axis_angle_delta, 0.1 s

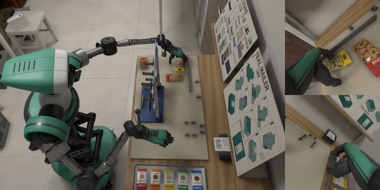R 625 -177 940, 25 0 -97, 97 -1 25, 30, tips 15 24 125, 23 69 125, 7 69 125, -10 40 66, -21 39 59. L 717 448 831, 1 0 -100, -100 3 -1, 78, tips 15 -1 125, 24 -94 125, 6 -94 125, -10 -40 66, -21 -39 60. Base. Camera 627 -689 2079, -9 57 -82, 100 5 -7

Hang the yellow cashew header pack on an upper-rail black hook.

right position: 0.0 0.0 0.0; gripper: 3.0; thumb: 0.0 0.0 0.0; index: 0.0 0.0 0.0; middle: 0.0 -0.1 0.1; ring: 0.0 0.0 0.0; little: 0.0 0.0 0.0
left position: -0.6 0.0 -0.5; rotation: 0.15 0.99 0.01 0.7; gripper: 7.6; thumb: 0.0 -0.1 0.0; index: -0.1 0.2 0.0; middle: 0.0 0.3 0.0; ring: 0.0 0.0 0.0; little: 0.1 0.0 0.0
base: 0.0 0.0 0.0
